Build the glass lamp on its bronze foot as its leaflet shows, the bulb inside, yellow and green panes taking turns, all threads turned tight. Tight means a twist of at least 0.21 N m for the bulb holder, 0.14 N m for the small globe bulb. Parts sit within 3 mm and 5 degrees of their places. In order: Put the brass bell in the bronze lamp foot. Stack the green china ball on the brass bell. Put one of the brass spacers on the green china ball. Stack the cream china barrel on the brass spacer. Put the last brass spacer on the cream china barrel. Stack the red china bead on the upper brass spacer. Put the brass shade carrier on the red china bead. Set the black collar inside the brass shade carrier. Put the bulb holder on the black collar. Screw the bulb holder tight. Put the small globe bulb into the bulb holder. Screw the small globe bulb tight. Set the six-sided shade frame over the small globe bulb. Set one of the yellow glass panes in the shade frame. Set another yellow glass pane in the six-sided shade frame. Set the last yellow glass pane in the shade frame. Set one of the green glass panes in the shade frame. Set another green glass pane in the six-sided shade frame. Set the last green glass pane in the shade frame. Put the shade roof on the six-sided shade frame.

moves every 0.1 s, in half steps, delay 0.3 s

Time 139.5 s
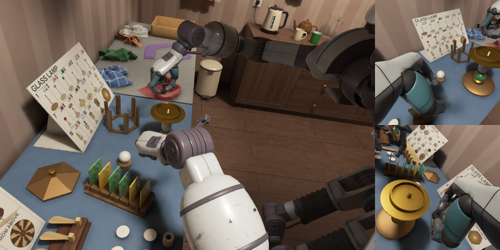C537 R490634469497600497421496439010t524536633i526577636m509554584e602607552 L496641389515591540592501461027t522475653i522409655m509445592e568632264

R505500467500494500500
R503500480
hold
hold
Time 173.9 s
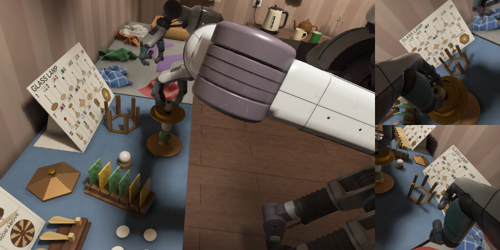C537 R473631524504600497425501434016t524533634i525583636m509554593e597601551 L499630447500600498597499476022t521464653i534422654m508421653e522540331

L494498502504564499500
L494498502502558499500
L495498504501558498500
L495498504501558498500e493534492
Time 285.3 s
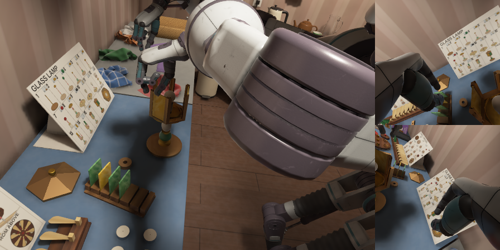C537 R466606512493600494431491429003t521541653i524575655m509554593e593578554 L483600415490600498599510504003t521458653i524425655m509445593e530532305

L444580444500510500500e508554450
L450590450500510500500e505556461
L458596456502508501500e505552467
L461600461502508501500e502556472
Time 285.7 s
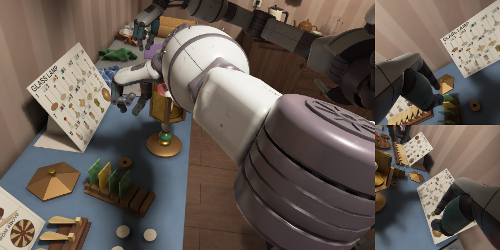C537 R466606511493600494431491429003t521541653i524575655m509554593e593578554 L469611401491600499600509497003t521458653i524425655m509445593e532541291

L464600463502508501500e503558476
L464600465502508499500e501558483
L469584467502508499500e502546487
L478568475e503536489
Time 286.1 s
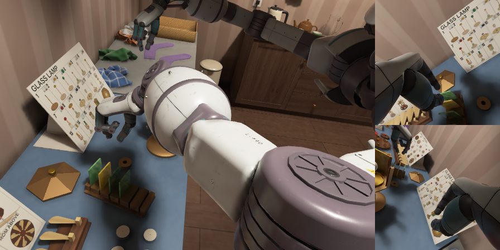C537 R466606511493600494431491429003t521541653i524575655m509554593e593578554 L461631392491600500599509491003t521458653i524425655m509445593e533552284

L485540486501504502500
L494518495
hold
hold
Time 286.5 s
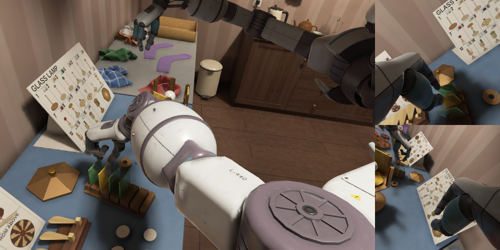C537 R466606511494600494431491429003t521541653i524575655m509554593e593578554 L455646387492600501599508486003t521459653i524425655m509445593e534562281

hold
L501514502
L501528502
L501536502501500498500
L498532501
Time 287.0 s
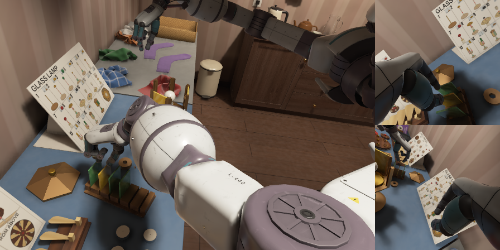C537 R466606511494600494431491429003t521541653i524575655m509554593e593578554 L455648386491600501599509485003t521459653i524425655m509445593e534563281

L498528501
L500526500e495510506
L502516499
hold
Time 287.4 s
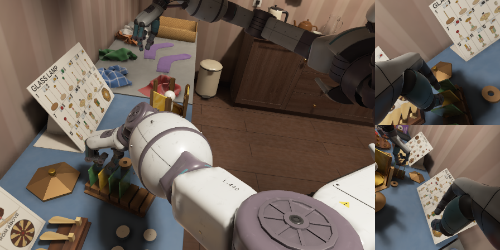C537 R466606511494600494431491429003t521541653i524575655m509554593e593578554 L454653387492600502599508486003t521459653i524425655m509445593e533567281

hold
hold
hold
Lt500498501i500504500
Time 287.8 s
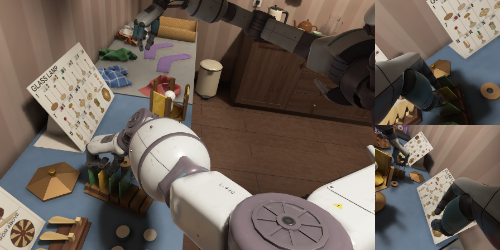C537 R466606511493600494431491429003t521541653i524575655m509554593e593579554 L455657387492600502599508486003t521459653i524425655m509445593e533568282

Lt500497501i500506500
Lt500496500i501506500
Lt500494500i501506500
Lt500494500i501506500
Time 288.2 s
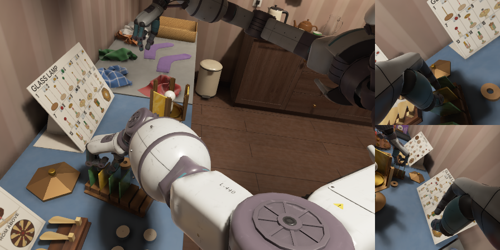C537 R466606511493600494431491429003t521541653i524575655m509554593e593578554 L455657386492600502599508486003t521458653i524425655m509445593e533568282

Lt500495500
L498490501t501497499i501506498
L498472501t501491496i501510496m500500497
L501452504t502485494i502513495m500501496
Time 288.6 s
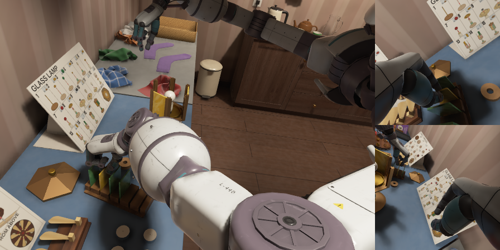C537 R466606511494600494431491429003t521541653i524575655m509554593e593578554 L455657387492600502599508486000t521453654i525432656m509445593e533568282

L505436509500504500500t502482494m500500496e505460496
L509420516500510500500t502483494i502509496m500500496e504450501
L512402526500514500500m500500496e506442500
Re500508500 L516396533500516500500m500500496e506446500
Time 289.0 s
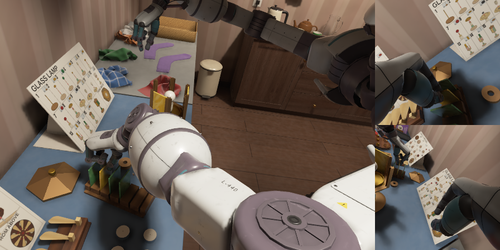C537 R466606511494600494431491429003t521541653i524575655m509554593e593579554 L454652387492600502599508486000t521455654i525437654m509445590e533566281

Re498506501 L517388537500518500500e507442502
L518390534499520498500m500500496e507446504
L515382535500520500500e509440508
L517384535500518500500i501508496m500500496e509444508
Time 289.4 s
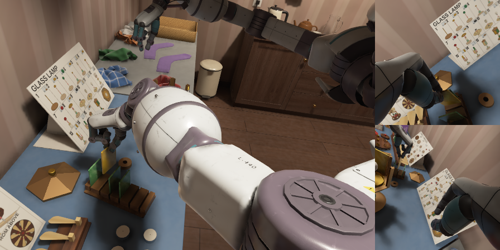C537 R466606511493600494431491429003t521541653i524575655m509554593e593578554 L457634391492600503597509477000t521455654i526437654m509445585e534555281

L519390536500518500500e507452510
L518386540500518500500m500499498e509448510
L522394546500520500500e504454520
L527402557502520499500e500458527
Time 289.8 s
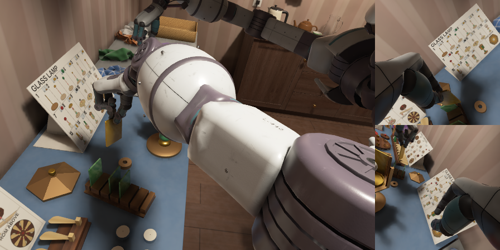C537 R466606511494600494431491429003t521541653i524575655m509554593e593578554 L461612398492600503593508465000t521455654i526437654m509445581e536544282

L533414569501522498500e494462537
L542428584500522500500e489466547
L546446593500522500500e485472555
L549468600500520500500e481480562
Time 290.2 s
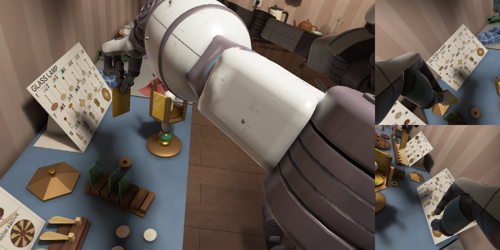C537 R466606511494600494431491429003t521541653i524575655m509554593e593578554 L465590408492600504588509452000t521455654i526437654m509444579e537535286

L550484604502520499500e478486567
L552496606502520499500t503483495i501508497e478492567
L552502604502520499500e478494573
L552512604500518500500e478502573
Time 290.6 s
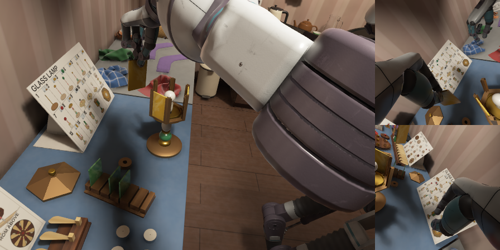C537 R466606511494600494431491429003t521541653i524575655m509554593e593578554 L474579425493600505579509440000t521455654i526437654m509444579e534529296

L551518602500518500500e479506575
L545526589500516500500e482510566
L532526566502514501500e486512546
L517520537502508501500
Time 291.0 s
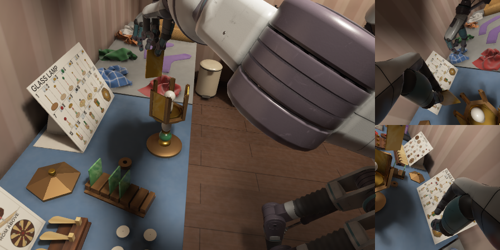C537 R466606511494600494431491429003t521541653i524575655m509554593e593578554 L485579447494600506570508430000t521455654i525437654m509444579e530527311

L508510512
hold
L499500498
hold
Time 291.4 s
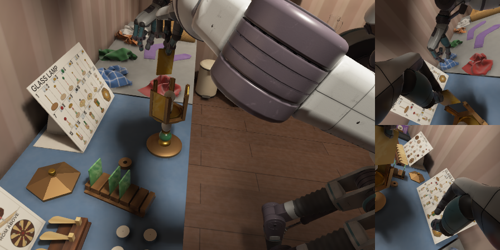C537 R466606512494600494431491429003t521541653i524575655m509554593e593578554 L492584461494600506563509423000t521455654i525437654m509444579e527529322

Lt504482494i501507497
L498502501497498497500
L497506503496494495500
L495512504496494495500
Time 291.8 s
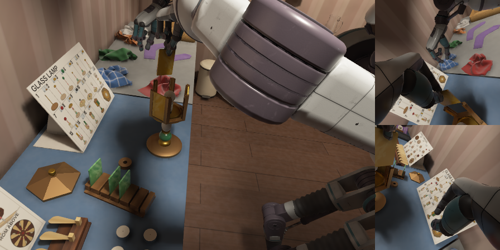C537 R466606511494600494431491429003t521541653i524575655m509554593e593578554 L492584461494600507563509423000t521455654i525437654m509444579e527529322

L497516503497496497500
L498520501498498499500
L500520500
L502520499
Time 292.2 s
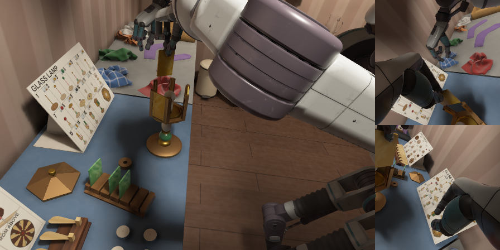C537 R466606511494600494431491429003t521541653i524575655m509554593e593578554 L491585461497600505566506425000t521455654i525437654m509444579e526529324

L500516500
L500510500
hold
hold
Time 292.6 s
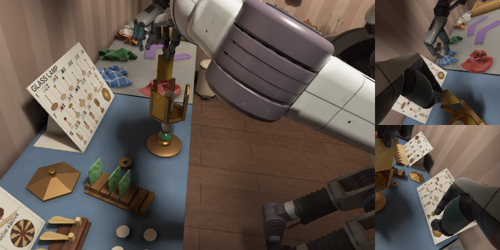C537 R466606511494600494431491429003t521541653i524575655m509554593e593578554 L491590461497600504566505425000t521455654i525437654m509444579e526531325

hold
L500518500e500500500
L500536500
L500552500
L500558500
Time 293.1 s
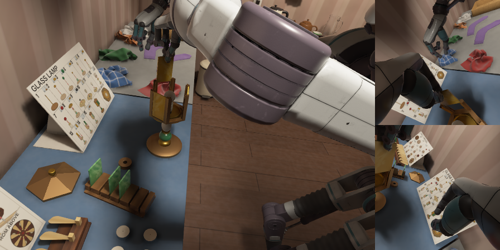C537 R466606511494600494431491429003t521541653i524575655m509554593e593578554 L491591461497600504566505425000t521455654i525437654m509444579e525532325

L500560500e492526500
L500560500e492528500
L502552499e493524504
L502544499e494524500
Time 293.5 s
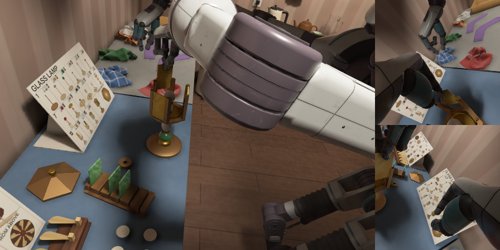C537 R466606511494600494431491429003t521541653i524575655m509554593e593578554 L491600462497600504566505425000t521455654i525437654m509444579e524536325

L500532500e496514501
L499524498
L500512500
hold
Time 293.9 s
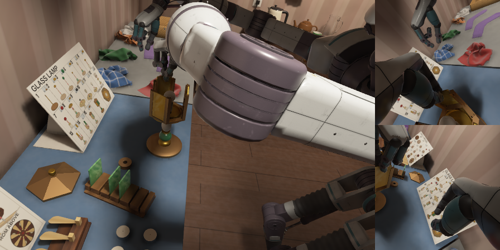C537 R466606511494600494431491429003t521541653i524575655m509554593e593578554 L491611462497600504566505425000t521455654i525437654m509444579e523541325

hold
hold
Lt502491497i500503499
Lt501500500i500499500
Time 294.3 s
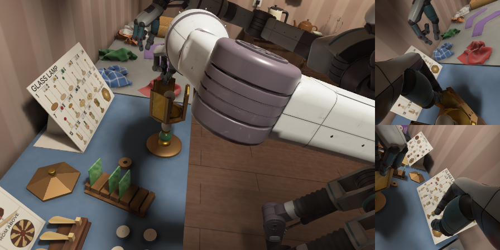C537 R466606511494600494431491429003t521541653i524575655m509554593e593578554 L491614461497600504566505425000t521455654i525437654m509444579e522542326

Lt500501500
Li500499500
Lt500500499i499498501
hold
Lt501504499i499493501m500500501
Lt501508500i499487500m500501506
Lt500506500i498488500m500500507
Lt500502500i499494499m500499506
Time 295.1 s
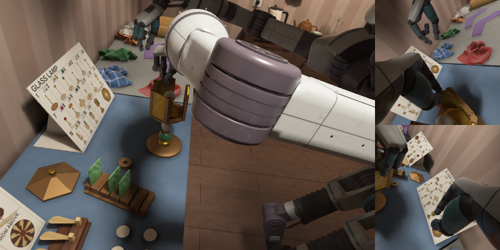C537 R466606511494600494431491429003t521541653i524575655m509554593e593578554 L491614461497600504566505425000t521458653i525435655m509444579e522542326

Lt500498500i500499500m500499505
Lt500497500i500501500m500500503
Lt500497500m500500503
Lt500497500m500500502
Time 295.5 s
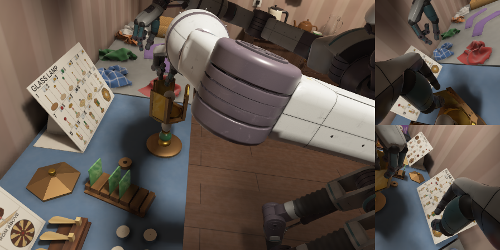C537 R466606511494600494431491429003t521541653i524575655m509554593e593578554 L491614461497600504566505425010t521464653i524424655m509444586e522542326

Lm500500502
Lm500500502
Lm500501502
Lm500501502
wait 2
L500488500
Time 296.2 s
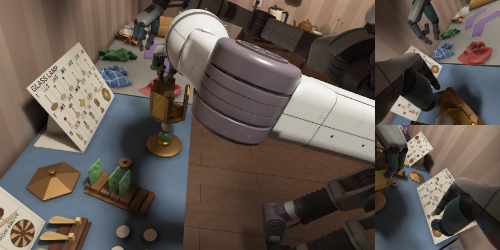C537 R466606511494600494431491429003t521541653i524575655m509554593e593578554 L491614461497600504566505425004t522460653i524424655m509445593e522542326

L500468500
L498450492
L494440481500496500500e511468482
L486444458500492500500e514468464
L475454430500486500500e518472442
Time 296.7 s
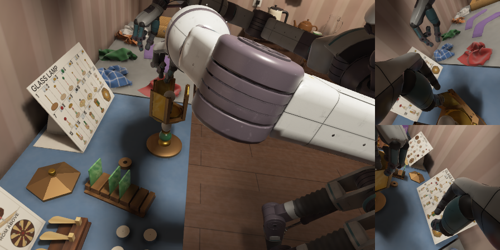C537 R466606511494600494431491429003t521541653i524575655m509554593e593578554 L491610462497600504566505425004t522460653i524424655m509446593e522541325

L466472406500482500500e521480425
L463484396500480500500e523490416
L462492394501480502500e524498418
L462500394500480500500e525500422
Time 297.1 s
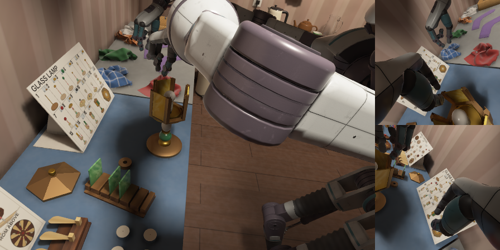C537 R466606512493600494431491429003t521541653i524575655m509554593e593578554 L488600451497600504572505430004t522460653i524424655m509446593e525535318

L462506394500480500500e526504426
L463512396500478500500e526508427
L464528400498478501500e522518435
L465542404498478501500e521518444
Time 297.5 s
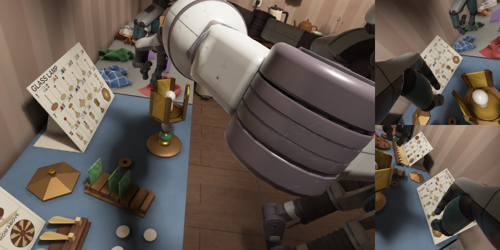C537 R466606511493600494431491429003t521541653i524575655m509554593e593578554 L480598430495600504580506441004t522460653i524424655m509446593e530534301

L467558412498478501500
L472570419501478502500
L475582430499478502500
L478590440499478502500e503540476
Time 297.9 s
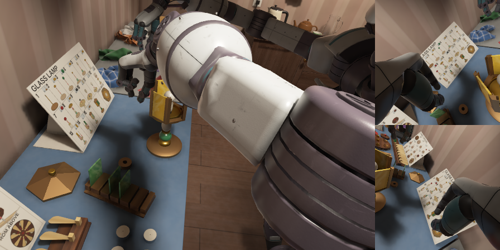C537 R466606511493600494431491429003t521541653i524575655m509554593e593578554 L473604410494600504589507454004t522460653i524424655m509446593e535537288

L480596447498480501500e499544484
L483600451500480500500e498548486
L484600453501480502500e496552487
L484600455499480502500e497552490
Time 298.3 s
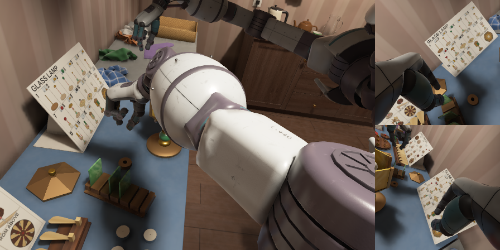C537 R466606511493600494431491429003t521541653i524575655m509554593e593578554 L468621396493600503594508468004t522460653i524424655m509446593e537546280

L488588460498484501500e496552495
L489562470501488502500e499536496
L494540481501492502500e499524498
hold
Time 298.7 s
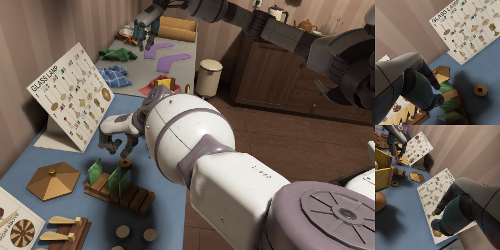C537 R466606511494600494431491429003t521541653i524575655m509554593e593578554 L464641387492600502598508481004t522460653i524424655m509446593e537556277

hold
L502502499
hold
hold
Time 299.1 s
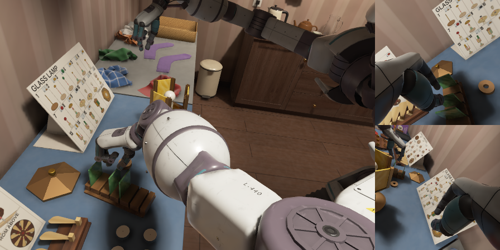C537 R466606511493600494431491429003t521541653i524575655m509554593e593578554 L463648384491600502599509486004t522460653i524424655m509446593e537561276

hold
L500512500499500498500
L498526501
L498534501
L498532499
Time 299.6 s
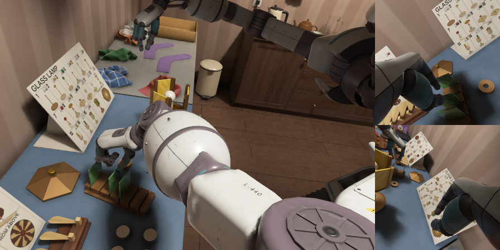C537 R466606511494600494431491429003t521541653i524575655m509554593e593578554 L463648383491600502599509486004t522460653i524424655m509446593e537561276

L499528498
L500526500e495508506
L500514500e497502503
hold
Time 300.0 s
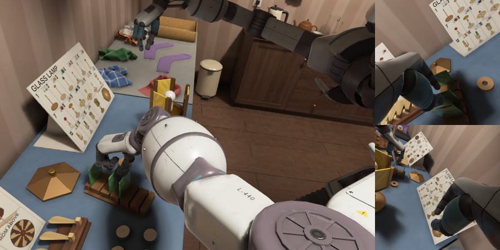C537 R466606511494600494431491429003t521541653i524575655m509554593e593578554 L463654383492600501599508486004t522460653i524424655m509446593e536565277

L500498500
hold
hold
hold
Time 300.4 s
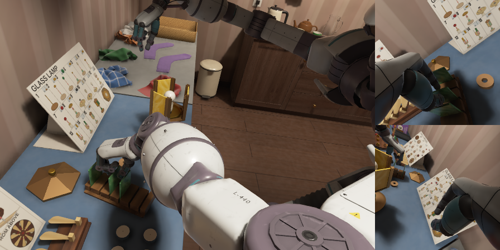C537 R466606511494600494431491429003t521541653i524575655m509554593e593579554 L463657383492600501599508486004t522460653i524424655m509446593e535566277

Lt500499500i500502500
Lt500496500i501505500
Lt500496500i501505500
Lt500496500i501506500
Lt500496500i501505500
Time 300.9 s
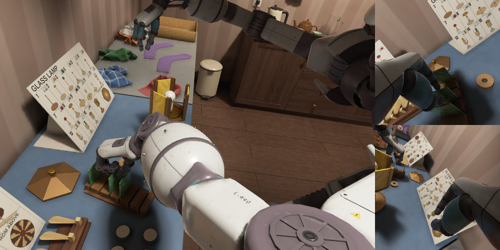C537 R466606511494600494431491429003t521541653i524575655m509554593e593578554 L463657383492600501599508486004t522459653i524425655m509446593e535566277

Lt499496500i500506500
L500498500t499496500
L500482500t500496499i500505498m500500499
L501462502t502491497i502510496m500500496
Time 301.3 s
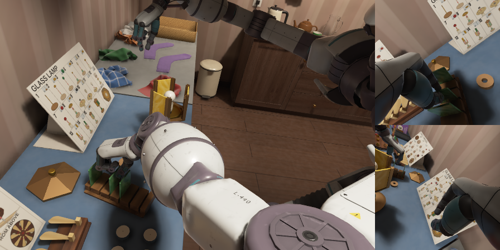C537 R466606511494600494431491429003t521541653i524575655m509554593e593578554 L463657383492600502599508486000t522455653i525431655m509446593e535566277

L500440506t502486494i503514494
L503428510499498498500m500500496e502454506
L506412519499494498500t501486495i502514495m500500496e499448511
L509396529500492500500m500500496e497438518
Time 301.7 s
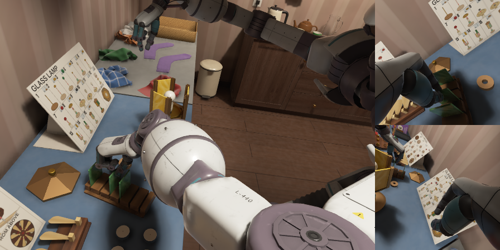C537 R466606511494600494431491429003t521541653i524575655m509554593e593578554 L463654383492600502599508486000t521453653i525433655m509445591e536565277

L512392532498492501500m500500496e497442520
L508380533498492501500e499432523
L509384531499492498500t502486496m500500496e499438525
L509384531500492500500e500436529
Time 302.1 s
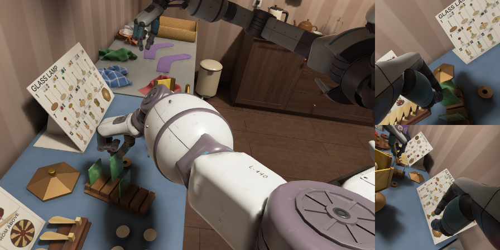C537 R466607511494600494431491429003t521541653i524575655m509554593e593578554 L464637387493600501599507489000t521453652i525434655m509445586e536556278

L509388531500492500500m500500496e501438531
L510386535498492501500
L512388540500492500500
L515394550500490500500e496442551
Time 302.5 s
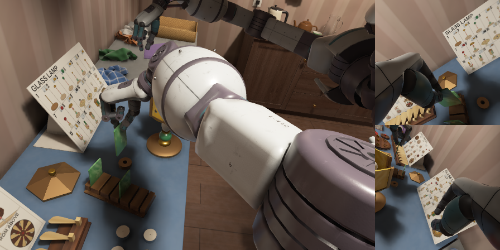C537 R466606511494600494431491429003t521541653i524575655m509554593e593578554 L466614393492600501600508495000t521452653i525434655m509445581e536543283

L519404563500490500500e494440564
L525418578498490499500e490440580
L532442593498490499500e484454592
L533462605500490500500e482462601
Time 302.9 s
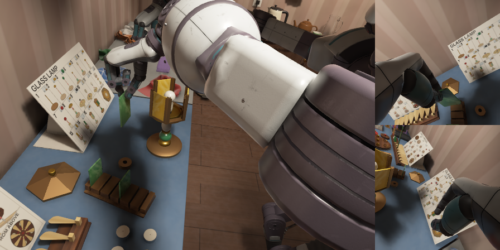C537 R466606511494600494431491429003t521541653i524575655m509554593e593578554 L468592401492600501600508501000t521452653i525434655m509445579e536531290

L535484611500490500500e480476608
L536498613498492501500e483482611
L535514611499492502500e484492613
L533522603501492502500e488498606
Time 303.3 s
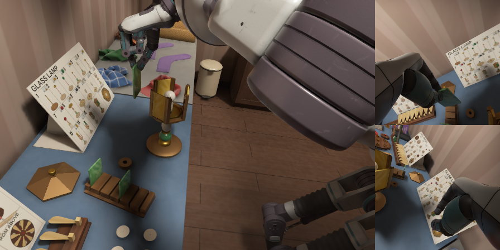C537 R466606511494600494431491429003t521541653i524575655m509554593e593578554 L474579418492600500599508508000t521452653i525434655m509445579e533522308

L528528579500494500500e490504580
L517528551500496500500
L507518525
L502506506
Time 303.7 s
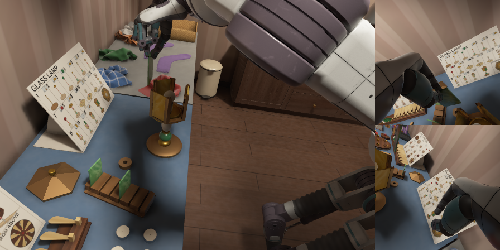C537 R466606512494600494431491429003t521541653i524575655m509554593e593578554 L481581440492600499599509514000t521452653i525434655m509445579e530519330

hold
hold
hold
L497510503500496500500
